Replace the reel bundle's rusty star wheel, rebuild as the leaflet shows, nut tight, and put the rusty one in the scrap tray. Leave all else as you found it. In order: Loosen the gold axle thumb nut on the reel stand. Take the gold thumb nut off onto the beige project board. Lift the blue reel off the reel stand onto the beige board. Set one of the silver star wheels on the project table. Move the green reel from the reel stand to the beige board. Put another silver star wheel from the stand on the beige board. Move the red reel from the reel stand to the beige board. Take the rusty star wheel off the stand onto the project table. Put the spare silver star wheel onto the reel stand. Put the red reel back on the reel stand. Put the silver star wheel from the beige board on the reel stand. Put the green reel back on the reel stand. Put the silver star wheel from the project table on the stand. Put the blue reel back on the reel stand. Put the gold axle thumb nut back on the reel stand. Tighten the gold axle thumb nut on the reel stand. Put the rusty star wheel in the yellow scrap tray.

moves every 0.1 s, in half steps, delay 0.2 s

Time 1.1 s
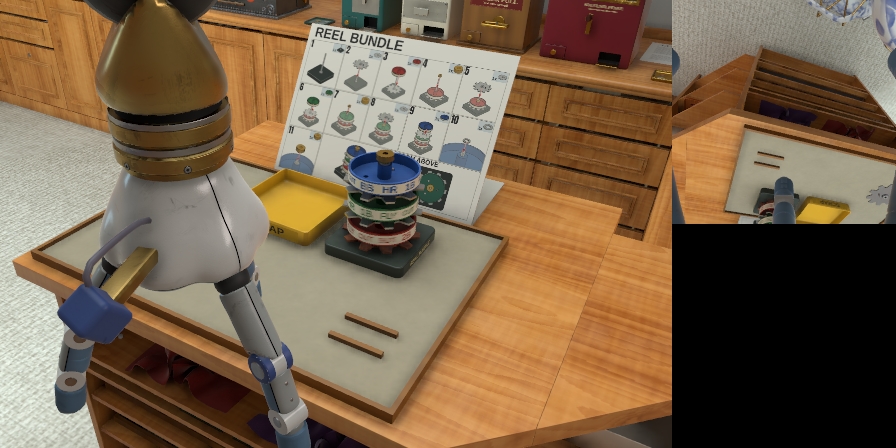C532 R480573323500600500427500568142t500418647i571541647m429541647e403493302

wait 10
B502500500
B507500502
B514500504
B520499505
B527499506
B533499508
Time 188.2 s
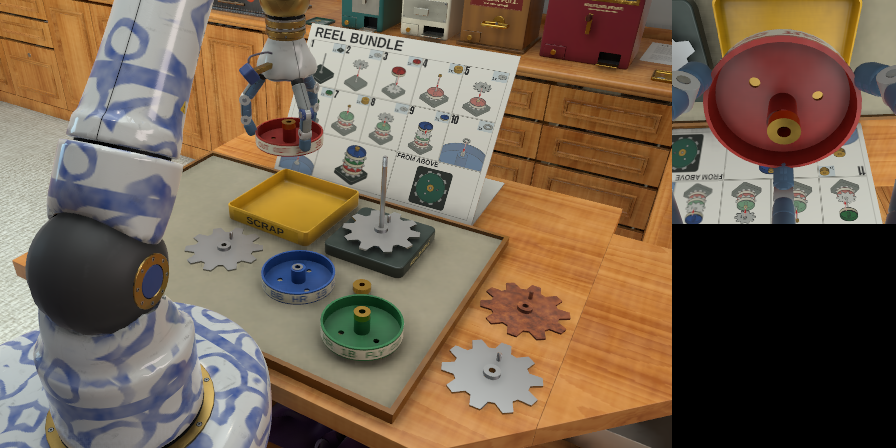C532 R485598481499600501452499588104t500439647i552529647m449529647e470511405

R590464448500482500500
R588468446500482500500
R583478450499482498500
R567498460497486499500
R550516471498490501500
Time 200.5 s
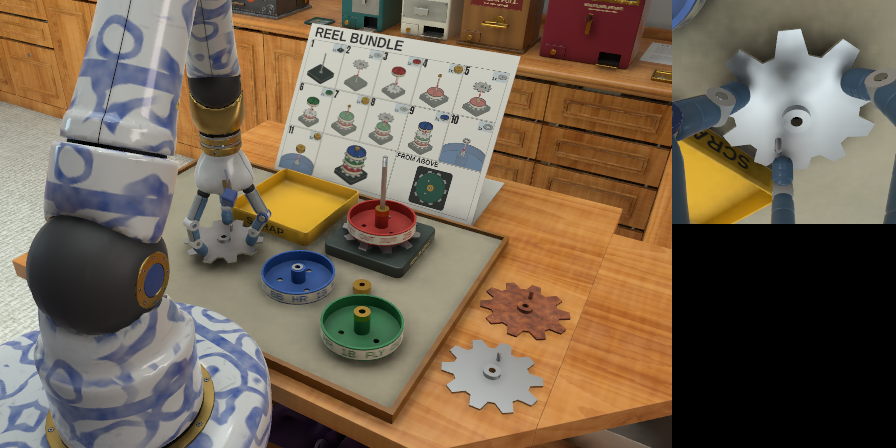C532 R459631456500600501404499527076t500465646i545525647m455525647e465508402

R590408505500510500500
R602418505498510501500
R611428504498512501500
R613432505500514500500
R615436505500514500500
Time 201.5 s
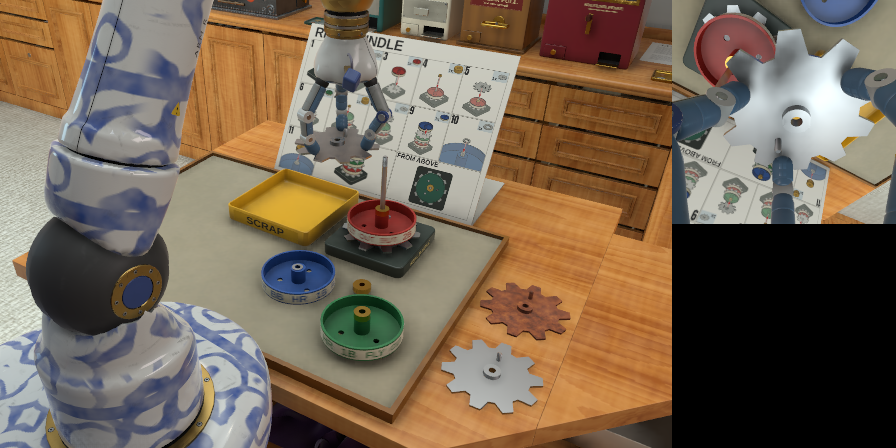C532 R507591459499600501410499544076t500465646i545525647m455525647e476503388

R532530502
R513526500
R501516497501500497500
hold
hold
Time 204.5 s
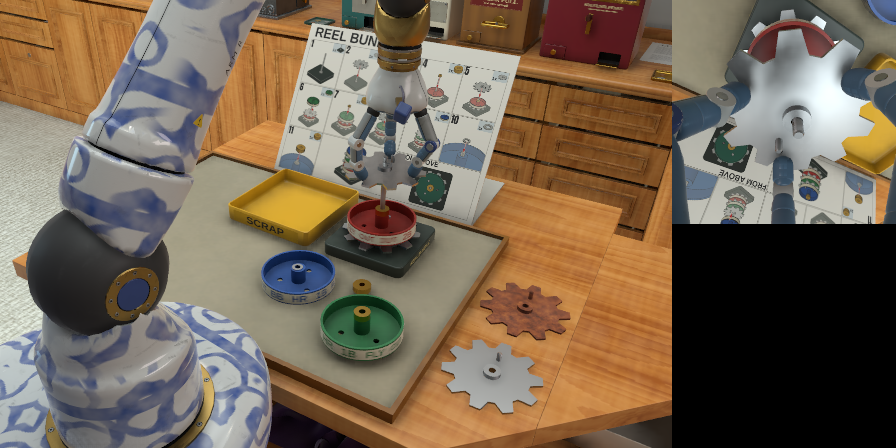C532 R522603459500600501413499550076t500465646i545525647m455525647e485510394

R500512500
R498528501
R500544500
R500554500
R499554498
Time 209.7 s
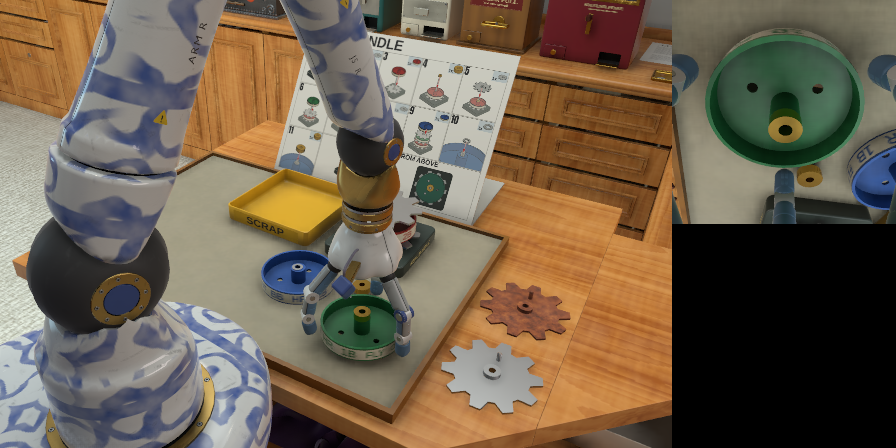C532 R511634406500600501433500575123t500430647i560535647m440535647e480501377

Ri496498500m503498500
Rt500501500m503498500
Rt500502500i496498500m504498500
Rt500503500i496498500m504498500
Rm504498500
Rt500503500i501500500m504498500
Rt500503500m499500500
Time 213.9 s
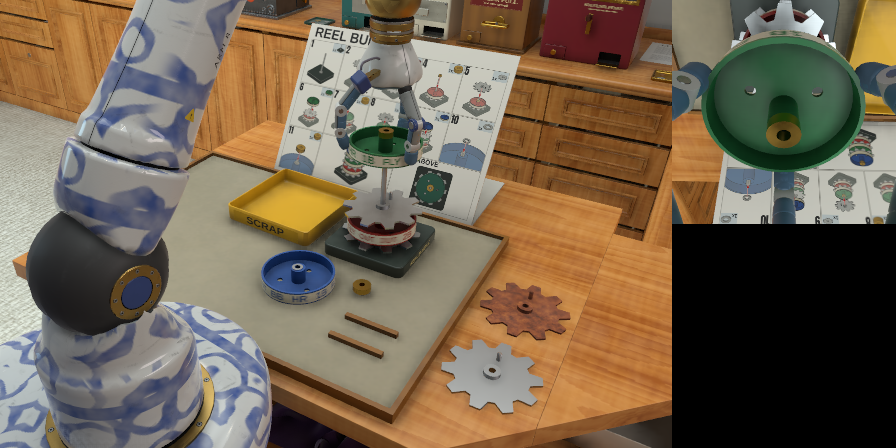C532 R520595461500600501448499586104t500439647i552530647m448530647e481508393

R498508501
R500506500
R499504498
R499500498
hold
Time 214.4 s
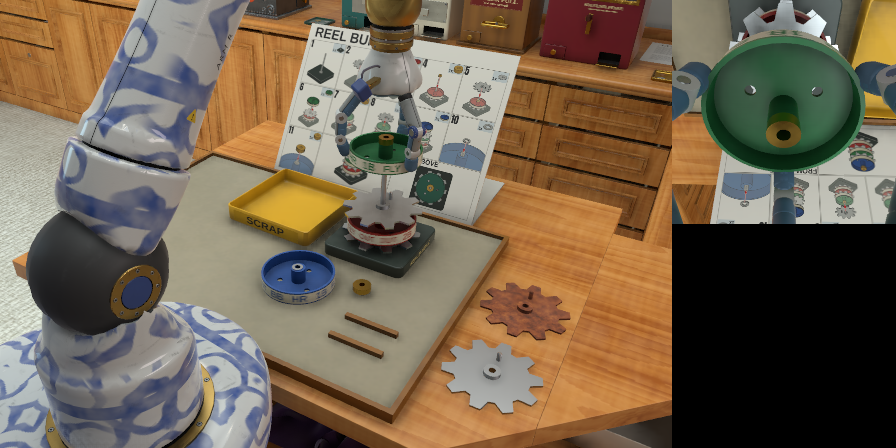C532 R520597461500600501448500585104t500439647i552529647m449530647e482509394

R500498500
hold
R501502497503500501500
R503506495508500504500
R503508495508500504500
R503508495505500503500
R501510497
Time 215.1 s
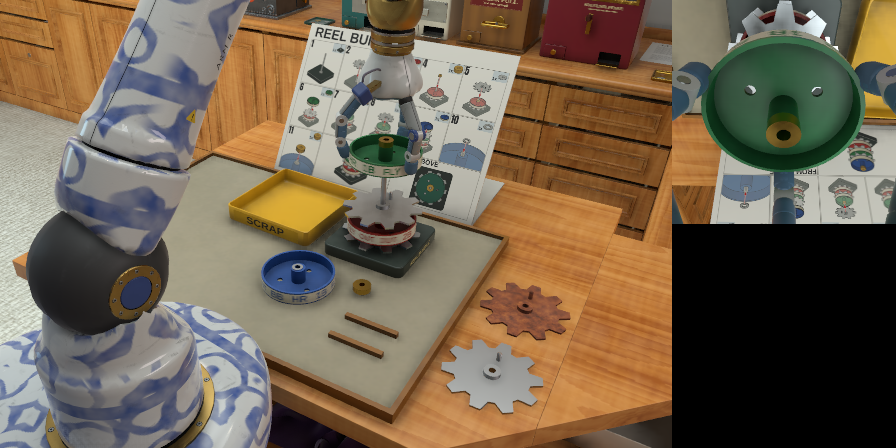C532 R520598461499600503447497585104t500439647i552529647m449530647e482508393

R501508497
R500508500497500499500
R500508500495502497500
R498508501492502496500
R499506503494500496500
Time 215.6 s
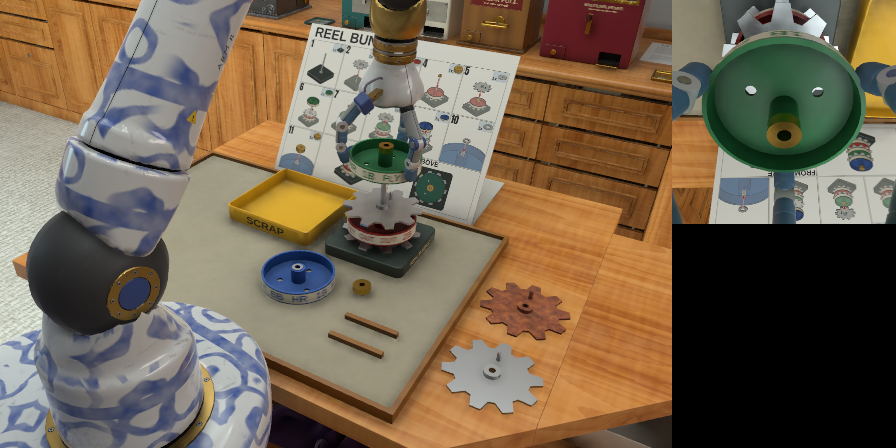C532 R520600461498600505447495585104t500439647i552530647m449530647e483508393

hold
hold
R500500500498500501500
hold
hold
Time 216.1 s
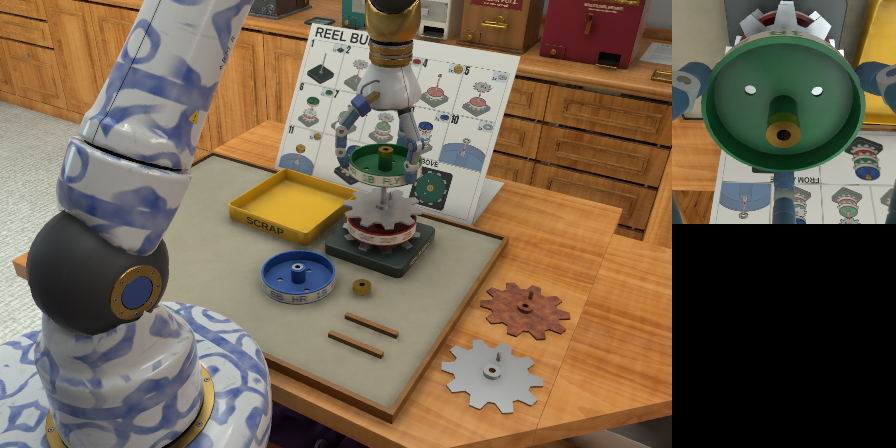C532 R520602461500600501448499585104t500439647i552529647m449530647e482509395

R499508498m511492500
R499522498
R500540500
R500550500
R500546500
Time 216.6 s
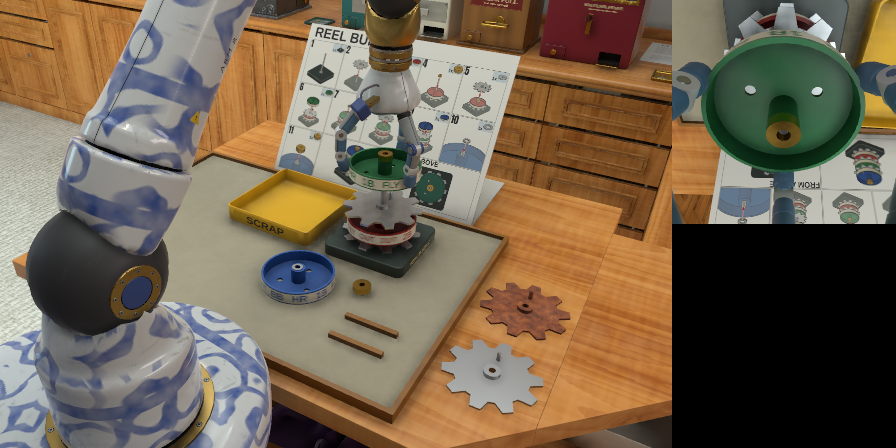C532 R520605461500600500448500585104t500439647i552529647m448529647e483510396

R500536500
R500526500
R499516498t500506500i492495500m509495500
R499506498t500502500i497498500m503498500
Rt500499500i501500500m499500500
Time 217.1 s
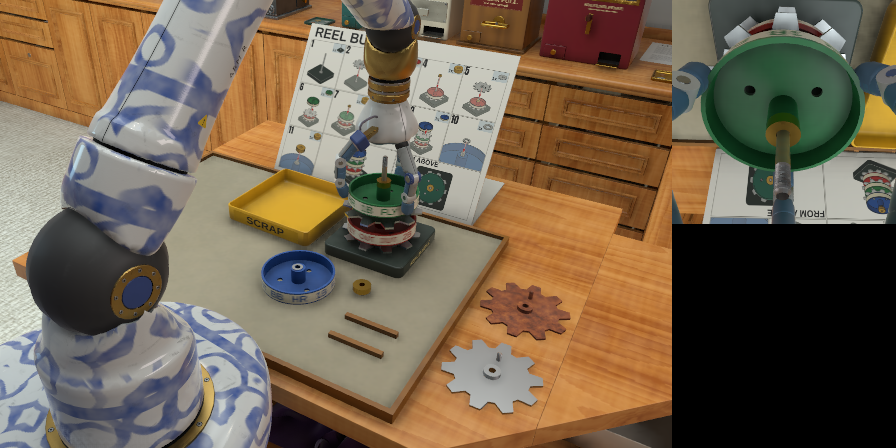C532 R520616461500600500448500585104t500439647i552529647m448529647e485513399

R500498500t500499500i501501500m499501500
Rt500498500i502501500m498501500
Rt500498500i502501500m498501500
Rt500495500i505503500m495503500
Rt500494500i505504500m494504500
Rt500496500
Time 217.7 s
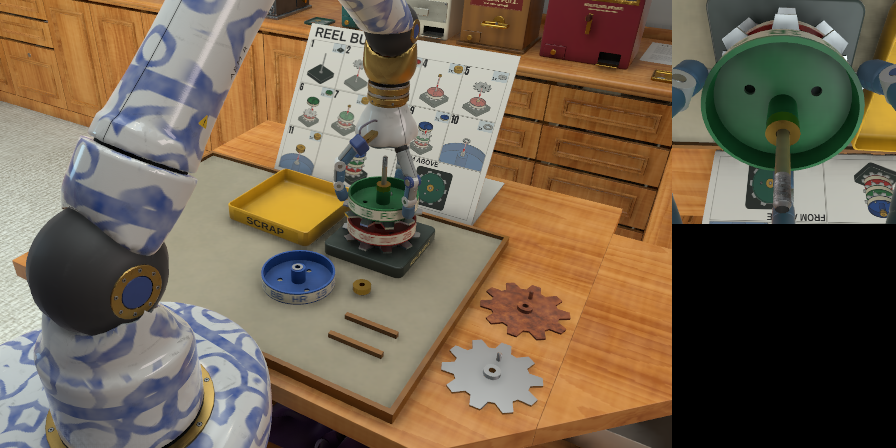C532 R520616461500600500448500585110t500436647i554530647m446531647e486514399

Ri502502500m498502500
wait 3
R500498500
R500496500
hold
hold
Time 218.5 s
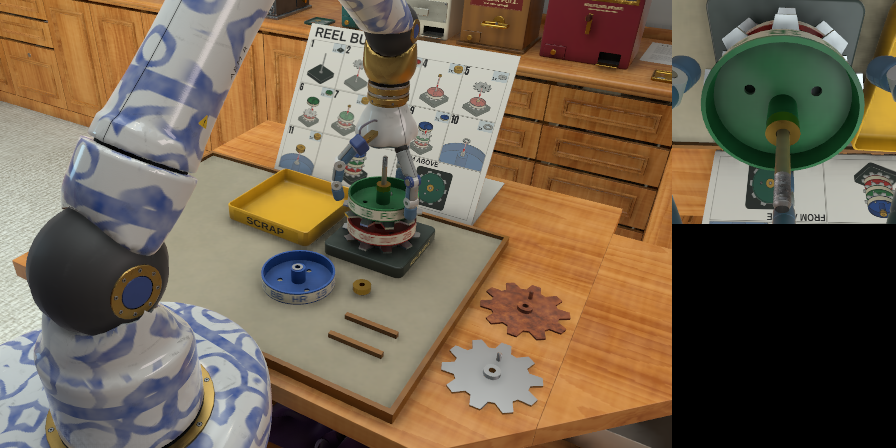C532 R520616461500600500448500585121t500431647i559534647m441534647e486513399

hold
R500490500
R499478498t500505500i498499500m502499500
R501460496t500507500i496498500m504497500
R505446488500498500500
R518450465500492500500t500503500i496498500m504497500
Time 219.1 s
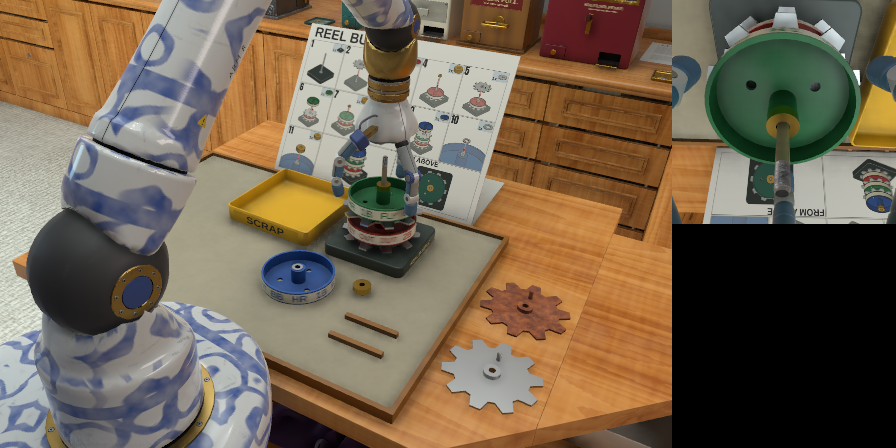C532 R520614461500600500448500585120t500432647i559534647m441534647e485513398

R532466435500486500500i497498500m503498500
R543490411500482500500
R548506396500480500500t500498500i498499500m502499500
R550516389498480501500t500503501i493496501m507496501
R550520389498480501500t500499500i499499500m501500500
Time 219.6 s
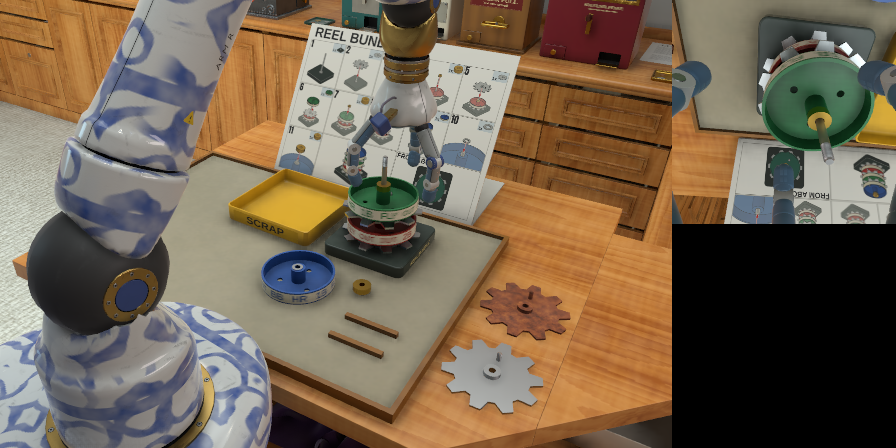C532 R526604449501600501440499580108t500438647i554531647m446531647e483506388

R550522389498478501500t500504500i495497500m505497500
R551522391498478501500t500500499i503501500m497502500
R551524391498478501500
R549526392500478500500t500499500i503502500m497502500
R548536394500480500500
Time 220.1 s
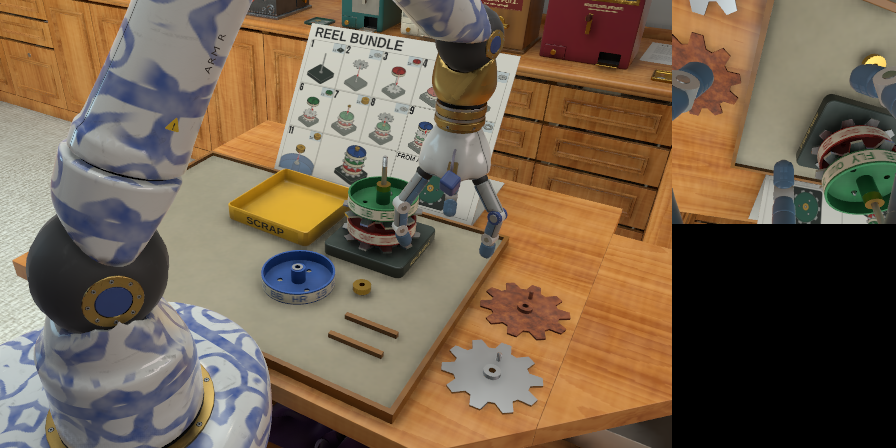C532 R539610419500600501426499567100t500440647i550529647m450528647e486503375

R546544401497482499500e533512479
R537556421497484499500e536518486
R526558443499488498500
R513550468
R506534487
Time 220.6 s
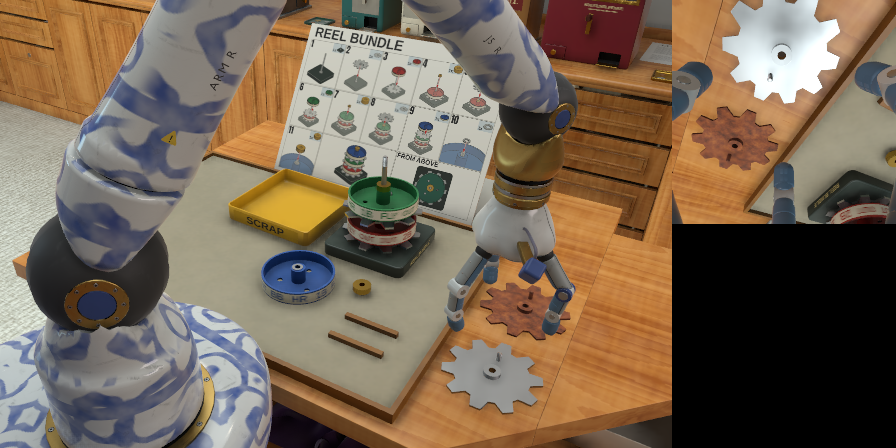C532 R552620394500600501415499553105t500439647i553530647m447530647e494506368

R501518497
hold
hold
hold
R500514500
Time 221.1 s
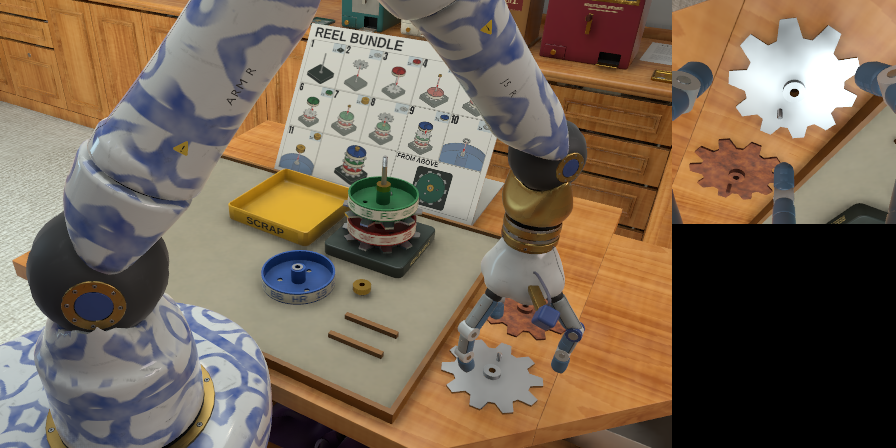C532 R554628389500600501414500551106t500439647i553530647m447530647e499509367

R500532500500498500500
R501544502
R500546500
R500536500
R500524500t500505500i498499500m502499500
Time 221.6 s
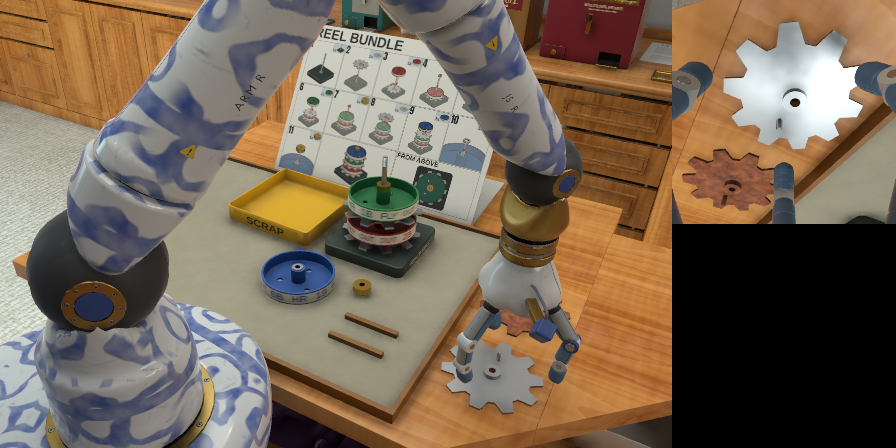C532 R554634389500600501413500550106t500439647i553530647m447530647e502511368

R500512500t500507500i496498500m504498500
hold
Rt500503500i496498500m504498500
Ri496498500m504498500
Ri496498500m504498500
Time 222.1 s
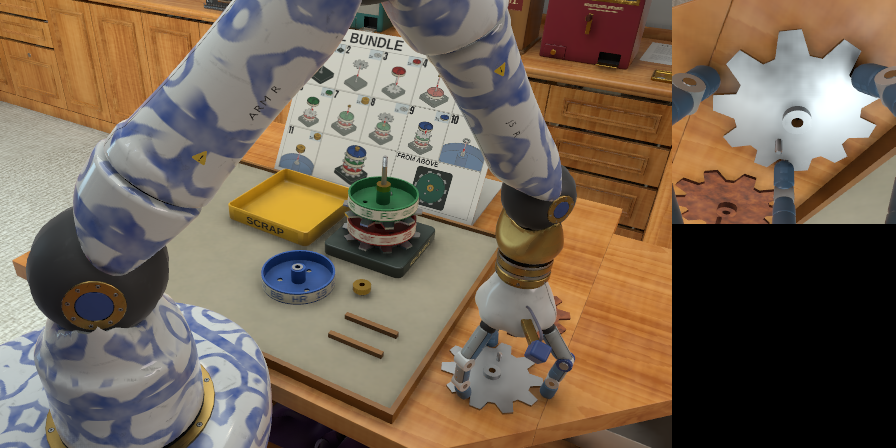C532 R554640389500600501413500550098t500445647i550529647m450529647e506514369

Rt500501500i501500500m504498500
Rt500502500i501500500m504498500
Rt500503500m504498500
Rt500503500m504498500
Rt500503500m504498500
Rt500504500m504498500
Rt500504500m504498500
Rt500504500m504498500
Rt500505500m505498500
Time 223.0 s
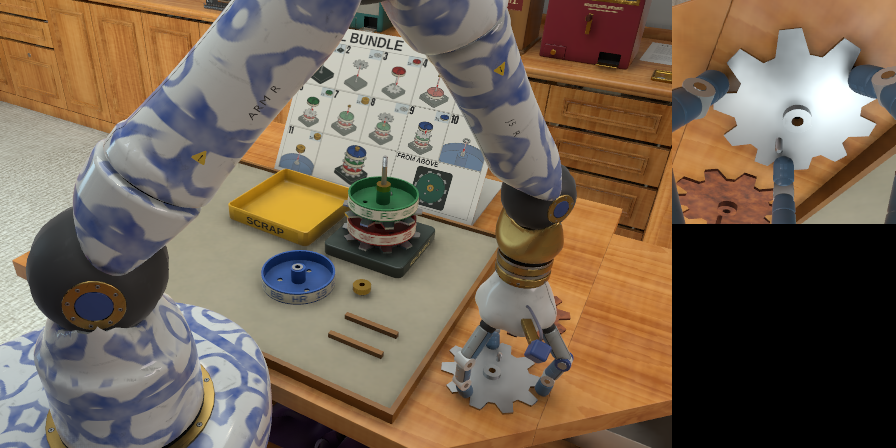C532 R554640389501600501413500550089t500451647i549528647m455526647e506514369

Rt500505500
Rt500505500m500501500
Rt500505500m500501500
Rt500505500
Rt500505500
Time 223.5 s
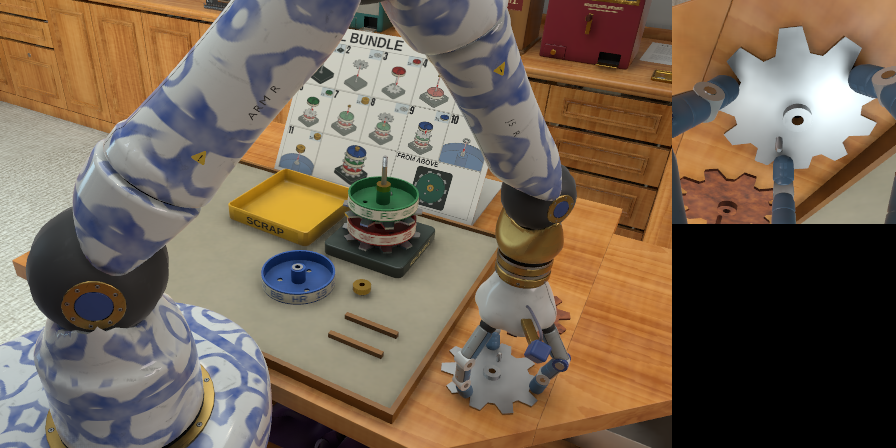C532 R554640389501600501413500550084t500458647i549528647m456525647e506514369

Rt500505500
Rt500505500
Rt500505500
Rt500501500i499500500m501500500
Rt500505499i493496500m507496500
Rt500509497i487493499m513492498
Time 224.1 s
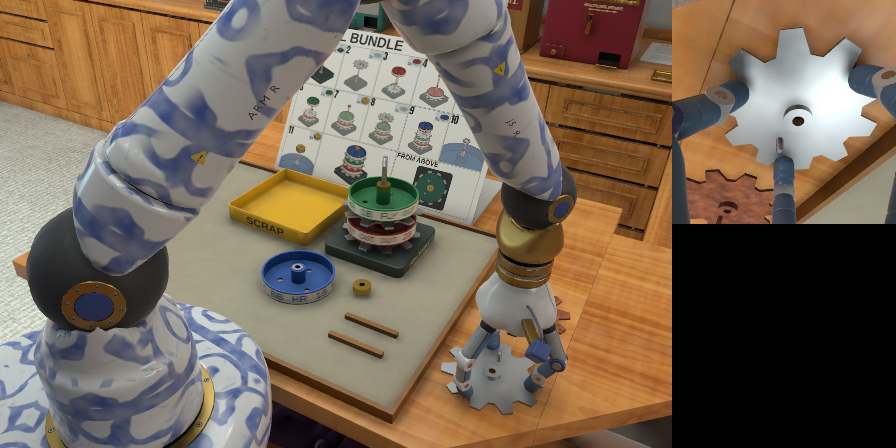C532 R554640389501600501413500550080t500464647i549528647m455526646e506514369

Rt500512496i484491499m517490498
hold
R500500500
R500496500
R500486500
R500474500
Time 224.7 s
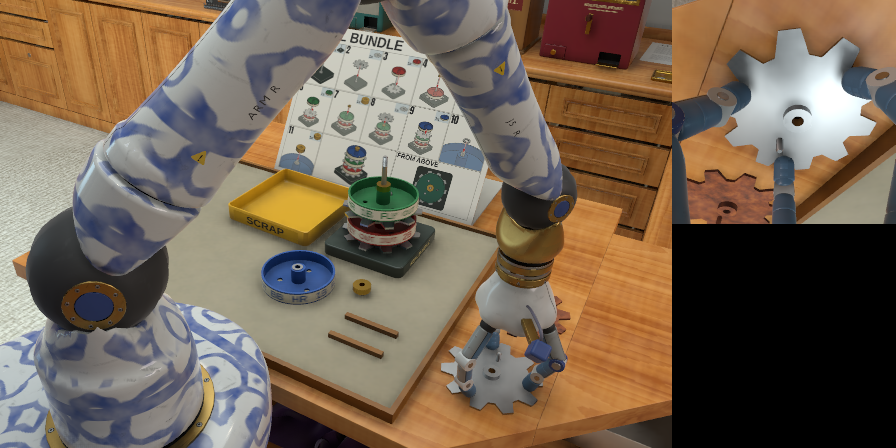C532 R554640389500600501413500550076t500466646i546525647m455526647e506514369

R499450503
R498426507
R490408526
R479402551
R466412576
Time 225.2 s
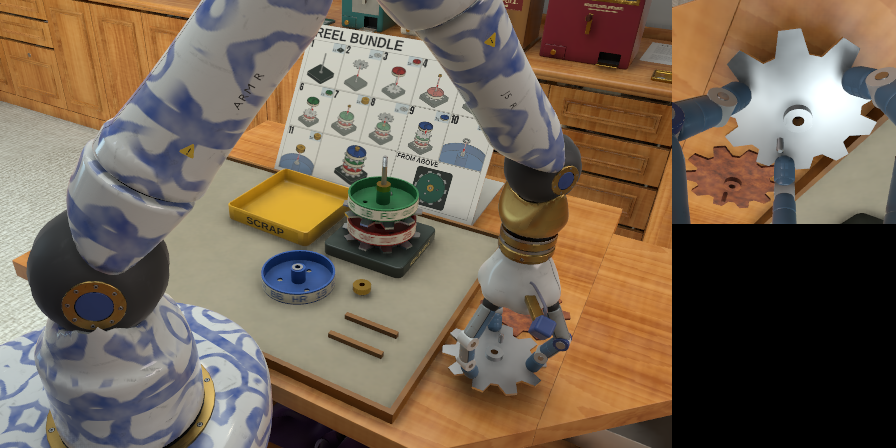C532 R553630390501600501413500550076t500466646i546525647m456526647e500509367

R459424593499502503500
R456438605
R453444610
R452448610
R452450610
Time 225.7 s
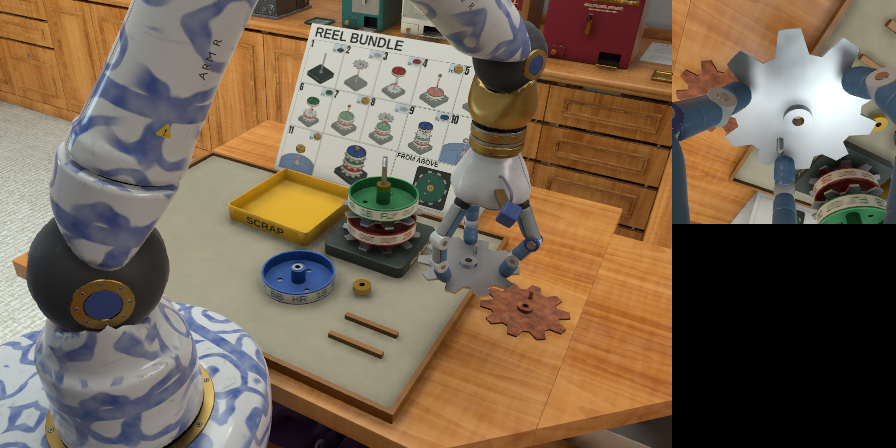C532 R545608410500600500414500551076t500466646i546525647m456526647e487503371

R452452610
R453452610
R452454610
R453462608
R462488590
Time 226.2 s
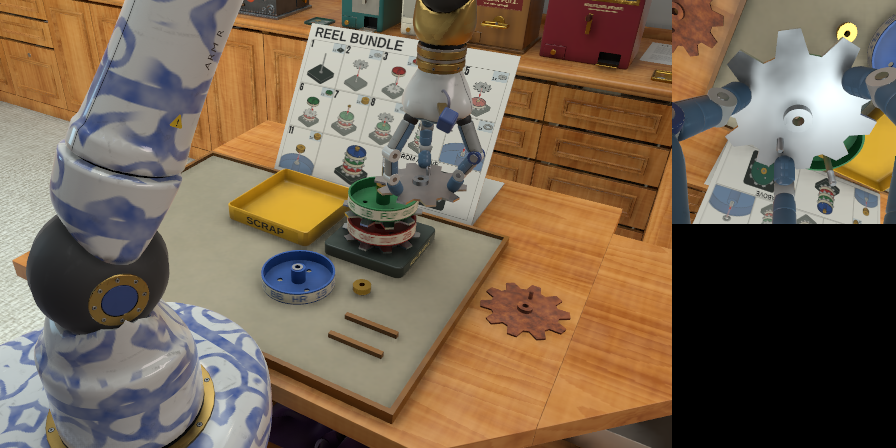C532 R532595439500600500414500551076t500466646i546525647m456526647e483503380

R471512566
R484524535502502499500
R494522513
R498514501
hold
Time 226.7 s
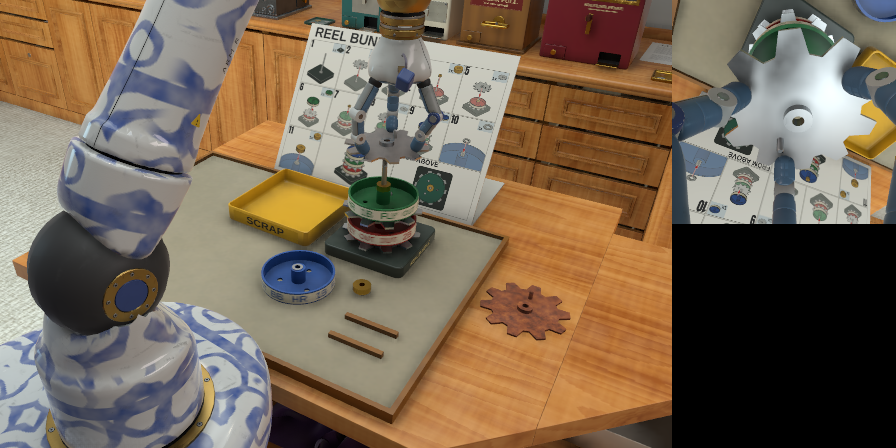C532 R523593459500600500414500551076t500466646i546525647m456526647e484508391

hold
hold
R502502499503500501500
R502506499503502501500
R501508497
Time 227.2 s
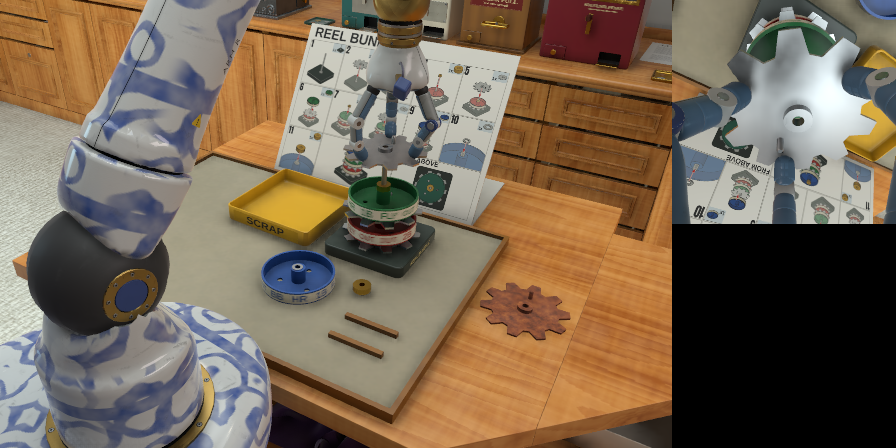C532 R522595459500600501414500551076t500466646i546525647m456526647e484509391

R500508500
R500508500
R500508500
hold
hold
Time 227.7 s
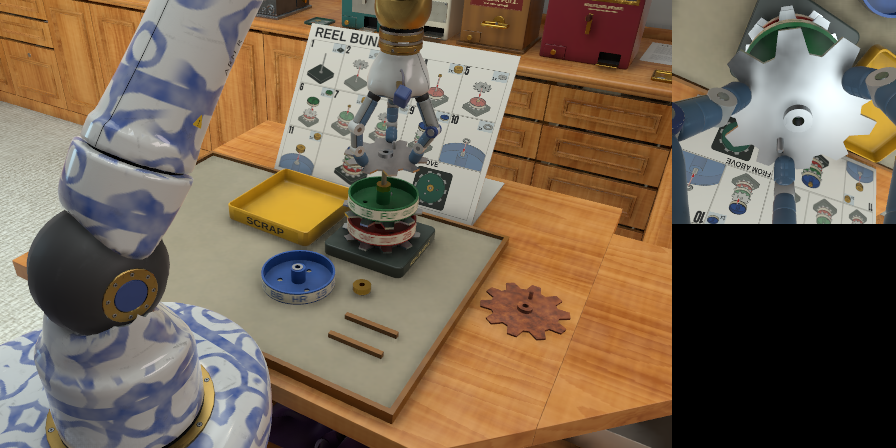C532 R523598459499600501415499552076t500466646i546525647m456526647e485509391

hold
R501504497502500506500
R503508497505500509500
R505510496505500509500
R503510497504500507500
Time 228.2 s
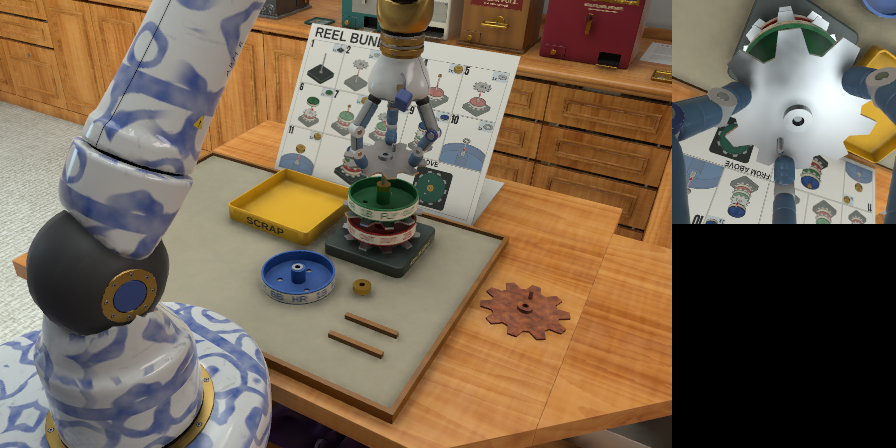C532 R523599459497600502415496552076t500466646i546525647m456526647e486509391

R502510499
R502508499
R500506500499500496500
R498506501496500493500
R496506501495500491500
